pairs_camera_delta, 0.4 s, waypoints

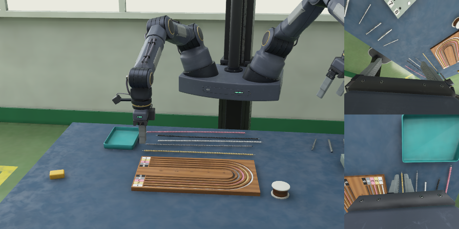R -103 86 1464, 1 93 37, 6 -37 93, 13. L 527 -72 1378, -32 80 51, -77 9 -63, 110. Camera 1494, -1 -93 -37

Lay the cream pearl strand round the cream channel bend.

R: position x=+4 y=+34 z=+14 rotation rx=+0.2 ry=+1.0 rz=+0.4 | L: position x=-1 y=-2 z=+1
